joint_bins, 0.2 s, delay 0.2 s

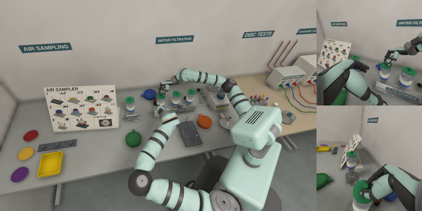R joints 89 65 -65 78 118 -58 52, 654 -180 204, -7 54 -84, 99 11 -1, 7, tips 14 24 105, 13 50 106, 5 38 53. L joints 102 52 -69 111 78 -65 133, 529 -48 258, 5 -71 -71, -100 -8 1, 81, tips 13 11 103, 18 -89 104, 3 -89 105. Torso joints 207. Base. Camera 218 492 996, 37 -55 -75, -79 -61 6

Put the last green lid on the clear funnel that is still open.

138 130 132 117 145 114 125 64 128 123 128 128 131 128 128 129 130 128 128 128 128 128 128 128 255 128 128 128 128 128 128 128 128 128 128 128 128 128
